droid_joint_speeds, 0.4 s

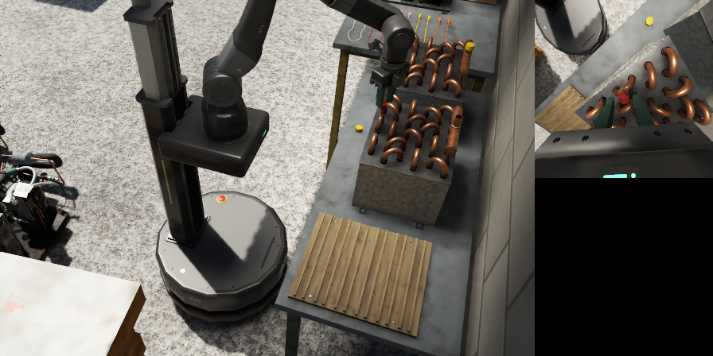R joints -23 32 85 0 62 58, 533 129 298, 0 0 -100, 57 82 0, 32. Torso joints 492. Base. Camera 601 -1128 1254, -23 64 -73, 94 33 0

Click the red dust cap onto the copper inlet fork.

[0.00, -0.01, -0.01, 0.00, 0.02, 0.00, 1.00, 0.000, 0.000, 0.000, 0.000]
